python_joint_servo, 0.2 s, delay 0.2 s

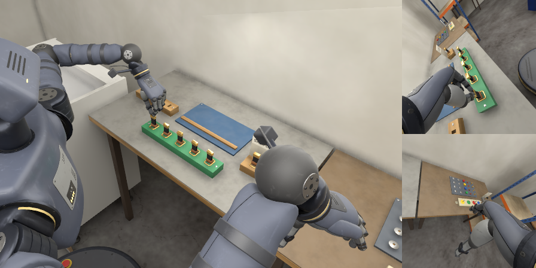R joints 119 54 -84 86 -95 89 -148, 579 -321 333, 0 0 -100, 100 0 0, 96, tips 15 -12 123, 21 106 124, 4 106 125, -13 107 122, -28 104 102. L joints 91 104 -85 122 115 -65 -39, 362 380 101, 0 0 -100, -60 80 0, 0, tips 15 -39 123, 16 -56 124, 6 -44 73, -10 -40 65, -21 -39 59. Torso joints 566. Base. Camera 313 -547 802, 19 73 -66, 97 -22 3
right.servo_j([2.069, 0.948, -1.458, 1.506, -1.656, 1.558, -2.588])
right.gripper.move(0.096)
right.move_thumb(0.015, -0.012, 0.123)
right.move_index(0.021, 0.106, 0.124)
right.move_middle(0.004, 0.106, 0.125)
right.move_ring(-0.013, 0.107, 0.122)
right.move_little(-0.028, 0.104, 0.102)
left.servo_j([1.583, 1.808, -1.480, 2.124, 2.014, -1.134, -0.682])
left.gripper.move(0.000)
left.move_thumb(0.015, -0.039, 0.123)
left.move_index(0.016, -0.056, 0.124)
left.move_middle(0.006, -0.044, 0.073)
left.move_ring(-0.010, -0.040, 0.065)
left.move_little(-0.021, -0.039, 0.059)
torso.move(0.566)
base.move(0.000, 0.000, 0.000)

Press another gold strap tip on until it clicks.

right.servo_j([2.068, 0.942, -1.459, 1.500, -1.657, 1.558, -2.588])
left.servo_j([1.557, 1.809, -1.514, 2.120, 2.002, -1.088, -0.711])
left.move_thumb(0.016, -0.046, 0.121)
left.move_index(0.018, -0.048, 0.123)
left.move_middle(0.006, -0.043, 0.072)
left.move_ring(-0.010, -0.040, 0.064)
left.move_little(-0.021, -0.039, 0.057)
